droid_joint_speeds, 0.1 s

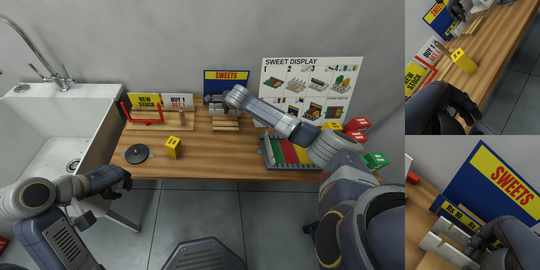R joints 35 64 -82 70 27 -57 55, 677 -214 60, 15 -3 -99, 97 -18 16, 13, tips 15 33 124, 24 60 125, 7 60 125, -10 40 66, -21 39 59. L joints 29 2 -6 133 36 -112 -43, 332 200 101, 1 0 -100, -77 64 0, 14, tips 15 -32 124, 24 -61 126, 7 -60 125, -10 -40 66, -22 -40 59. Torso joints 540. Base. Camera 108 -12 614, 61 -10 -78, -16 -99 0

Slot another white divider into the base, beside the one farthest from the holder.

[-0.01, -0.03, -0.01, -0.03, -0.04, 0.03, 0.01, 0.87, 0.000, 0.000, 0.000, 0.000, 0.000, 0.000, 0.000, 0.000, 0.000, 0.000, 0.000, 0.000, 0.000, 0.000, 0.000, 0.00, 0.00, 0.00, 0.00, 0.00, 0.00, 0.00, 0.86, 0.000, 0.000, 0.000, 0.000, 0.000, 0.000, 0.000, 0.000, 0.000, 0.000, 0.000, 0.000, 0.000, 0.000, 0.000, 0.001, 0.000, 0.000, 0.00]
